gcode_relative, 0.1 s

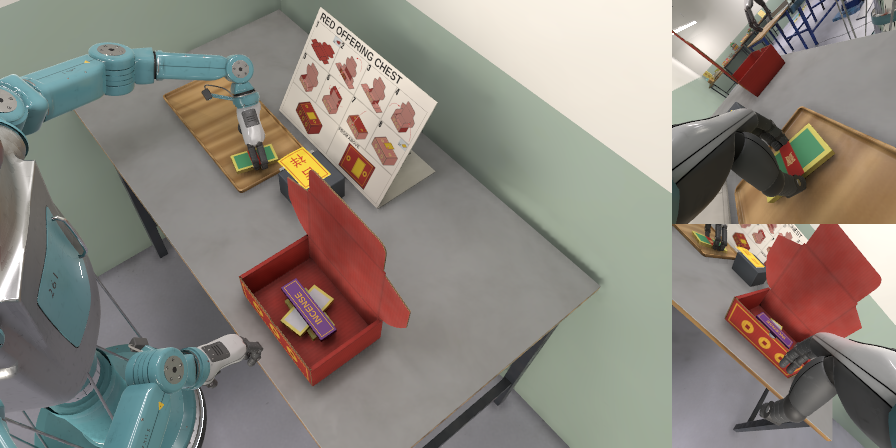R 405 -187 132, 0 0 -100, 88 47 0, 60, tips 15 9 124, 21 84 126, 4 84 125. L 507 405 26, 0 0 -100, -19 98 0, 51, tips 15 -14 124, 21 -79 125, 4 -80 125. Base. Camera 524 -611 1173, 10 55 -83, 98 -19 -1

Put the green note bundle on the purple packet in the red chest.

T1 G91 G1 X0.0 Y0.0 Z0.0 A0.0 B0.0 C0.0 S60.1
T2 G91 G1 X-5.1 Y-0.5 Z16.5 A-0.4 B0.0 C-1.1 S36.3
